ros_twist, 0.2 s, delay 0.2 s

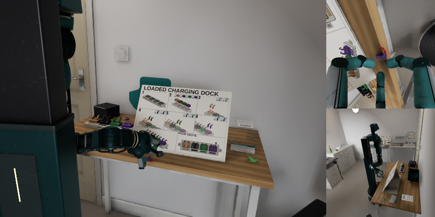R 143 -298 21, 65 -12 -75, -33 85 -42, 26, tips 0 -21 136, 18 11 136, -19 11 136. Base. Camera -661 -396 446, 96 4 -27, 5 -100 3

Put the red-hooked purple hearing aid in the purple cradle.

twist: {linear: {x: 0.000, y: -0.002, z: -0.003}, angular: {x: 0.04, y: -0.04, z: -0.02}}
gripper: {position: 0.026}
thumb: {thumb_x: 0.000, thumb_y: 0.000, thumb_z: 0.000}
index: {index_x: 0.000, index_y: 0.000, index_z: 0.000}
middle: {middle_x: 0.000, middle_y: 0.000, middle_z: 0.000}
cmd_vel: {linear: {x: 0.000, y: 0.000}, angular: {z: 0.00}}
